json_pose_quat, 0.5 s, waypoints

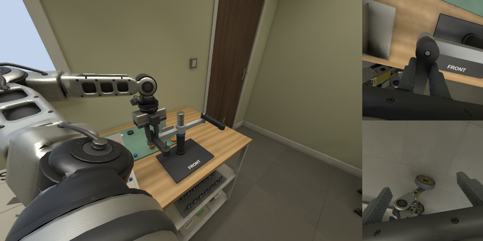R 101 -499 792, 0 0 -100, -87 -50 0, 110. L 222 458 993, 0 0 -100, 100 6 0, 21. Base. Head 55 30. Camera 92 74 1294, 50 71 -50, 82 -57 0
{"right": {"position": [0.101, -0.499, 0.792], "rotation": [0.001, 0.866, -0.500, 0.000], "gripper": 0.110}, "left": {"position": [0.222, 0.458, 0.993], "rotation": [0.001, -0.684, -0.729, 0.002], "gripper": 0.021}, "base": [0.000, 0.000, 0.000], "head": [0.960, 0.522]}

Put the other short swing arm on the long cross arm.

{"right": {"position": [0.100, -0.499, 0.792], "rotation": [0.002, 0.866, -0.500, -0.001]}, "left": {"position": [0.222, 0.458, 0.980], "rotation": [-0.001, -0.684, -0.730, 0.004], "gripper": 0.000}, "base": [0.001, 0.000, 0.000]}
